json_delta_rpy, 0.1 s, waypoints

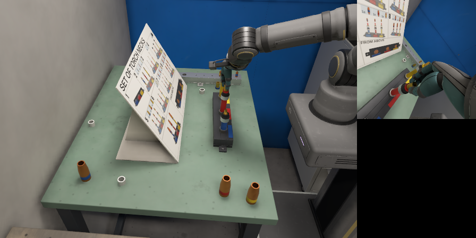R 418 -2 154, -2 0 -100, 9 -100 0, 7, tips 11 28 105, 20 46 105, 5 49 106. Base. Camera 515 742 627, 6 -76 -64, -100 -7 0

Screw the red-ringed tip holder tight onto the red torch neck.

{"arm": {"position": {"x": 0.0, "y": 0.0, "z": -4.0}, "rotation": {"roll": -1.9, "pitch": 17.2, "yaw": 21.5}, "grip": 0.18, "thumb": {"thumb_x": 0.8, "thumb_y": -4.2, "thumb_z": 0.1}, "index": {"index_x": 0.2, "index_y": 5.5, "index_z": 0.2}, "middle": {"middle_x": 0.0, "middle_y": 4.5, "middle_z": 0.1}}, "base": {"forward": 0.1, "left": -1.0, "turn_left": 0.0}}
